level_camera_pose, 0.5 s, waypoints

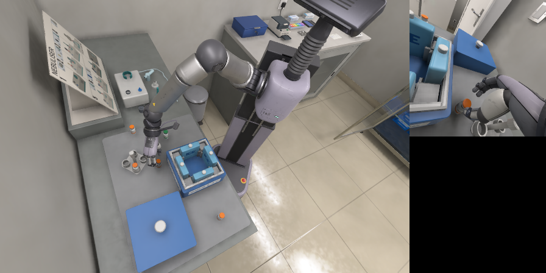R -94 720 340, 17 98 -4, -24 0 -97, 34, tips 12 16 104, 20 62 105, 5 63 105, -8 34 55. Base. Camera 806, 12 83 54, 99 -15 0
R476680335517598496476500403034t500500500i500500500m500500500r500500500 B500500500

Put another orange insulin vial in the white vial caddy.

R477688335517598496476500403032t501502500i500499500m500498500 B500500501
